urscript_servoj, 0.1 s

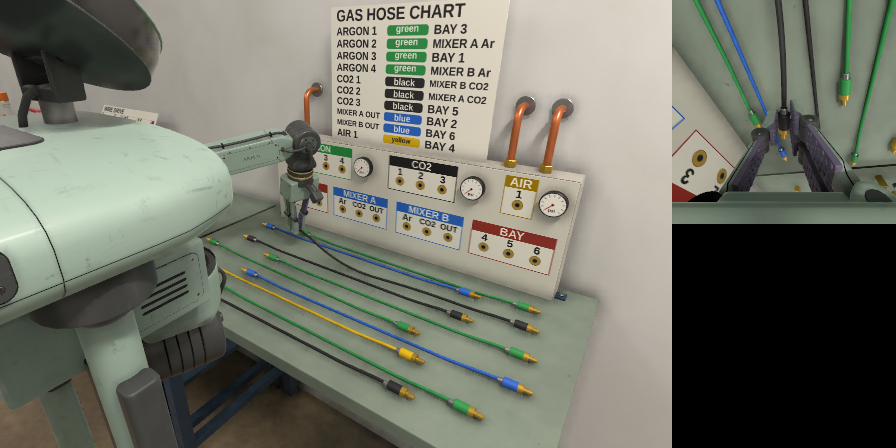R joints -70 106 81 96 -94 -98 -102, 728 229 71, 9 21 -97, -97 25 -4, 15. Torso joints 550. Base. Camera -8 -458 519, 73 55 -41, 60 -80 -1
servoj([-1.2287, 1.8480, 1.4050, 1.6684, -1.6324, -1.7130, -1.7759])
rq_move(224)
set_torso([0.550])
set_base([0.000, 0.000, 0.0000])

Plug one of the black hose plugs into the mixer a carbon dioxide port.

servoj([-1.2552, 1.8293, 1.3339, 1.7286, -1.6424, -1.6633, -1.5529])
rq_move(255)
set_torso([0.549])
